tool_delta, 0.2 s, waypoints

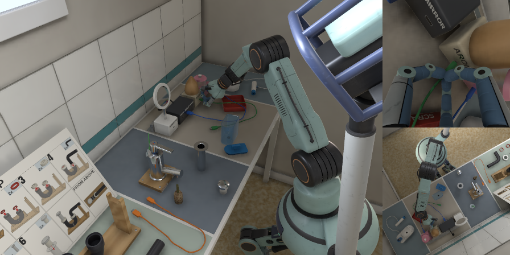R 39 823 1257, -54 78 32, 12 -31 94, 0, tips 0 -10 133, 3 3 129, -9 6 134. Base. Camera 855, -2 62 78, 100 3 0

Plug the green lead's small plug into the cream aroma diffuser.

R508504507500500500501t500514489i488492489m519488483 B500500500
